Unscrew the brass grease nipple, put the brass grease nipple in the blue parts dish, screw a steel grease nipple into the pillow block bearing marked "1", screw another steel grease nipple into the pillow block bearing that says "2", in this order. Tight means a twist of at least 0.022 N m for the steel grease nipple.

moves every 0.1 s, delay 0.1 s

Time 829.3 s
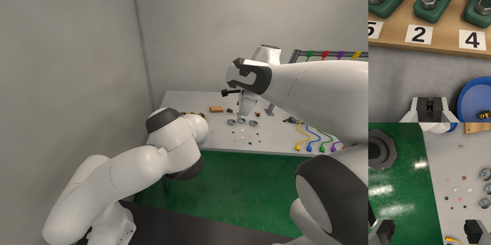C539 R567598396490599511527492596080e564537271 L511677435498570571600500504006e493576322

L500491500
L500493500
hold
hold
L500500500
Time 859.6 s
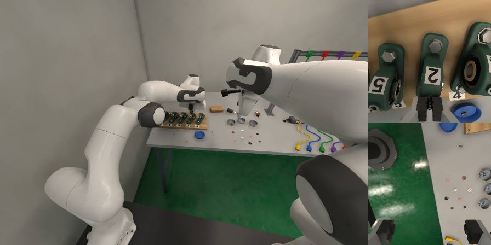C539 R567598396490599511527492596080e564537271 L515658475500600500596500470006e454586374

L500499501500511500500
L500498501500517500500
L500498501501521500500
L500498501501522499500
L500498501500519499500
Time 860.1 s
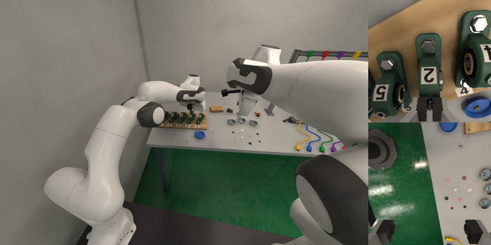C539 R567598396490599511527492596080e564537271 L515658475500600500585500448006e453586374

L500499501500511500500
hold
hold
L499499501500499500540
L499499501500499500540
L499499501500500500540
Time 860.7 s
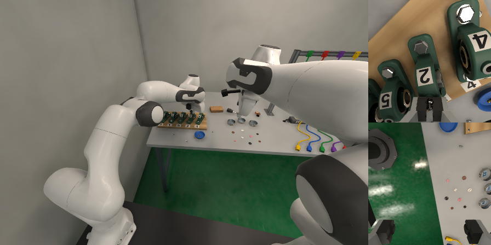C539 R567598396490599511527492596080e564537271 L515658475500600500574500433006e452587374

L499499501500500500540
L499499501500499500540
L500500500500499500540
L501501499500500500534
hold
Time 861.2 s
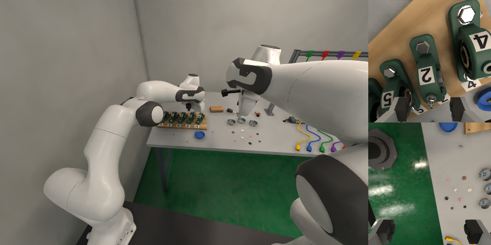C539 R567598396490599511527492596080e564537271 L515658476500600500574500433046e452587374

hold
hold
hold
hold
L500498500
L499489500
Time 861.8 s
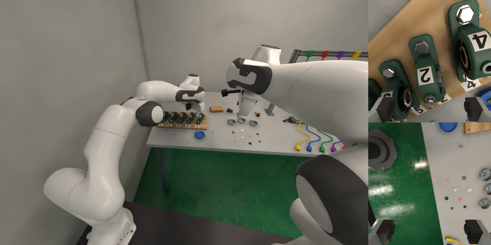C539 R567598396490599511527492596080e564537271 L515658475500600500574500433080e452586374

L499478499501500499500
L497471495506500497500e490461487
L495471489511500494500
L493475485513500493500
L492480484514500492500
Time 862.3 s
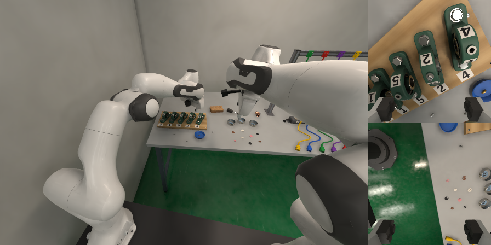C539 R567598396490599511527492596080e564537271 L514647473505599509574502433080e448572369

L492483484514500492500
L491482485514500492500
L491483485514500492500
L492483485514500492500
L493482485513501493500
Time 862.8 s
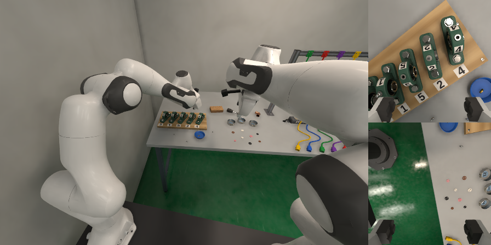C539 R567598396490599511527492596080e564537271 L509636465519592535576509435080e439551355

L493484487512501493500
L495491492508500495500
hold
hold
hold
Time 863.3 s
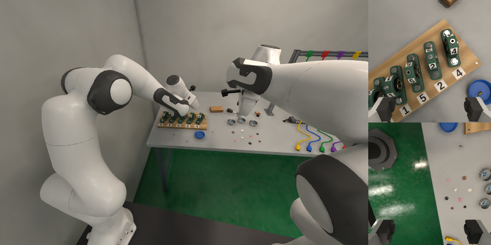C539 R567598396490599511527492596080e564537271 L506629459528582551577513437080e436544347

hold
L500500500
hold
hold
hold
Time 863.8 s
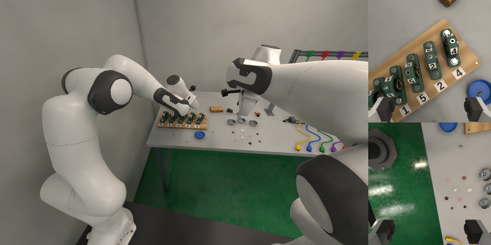C539 R567598396490599511527492596080e564537271 L506630459528582550576513437080e436545347

hold
hold
hold
hold
hold
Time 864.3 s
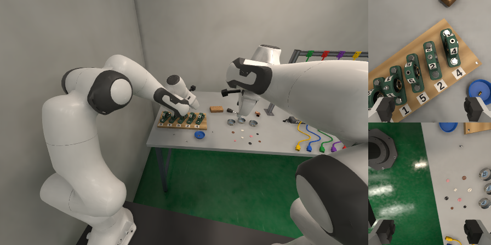C539 R567598396490599511527492596080e564537271 L506630459528582550576513437080e436545347

done
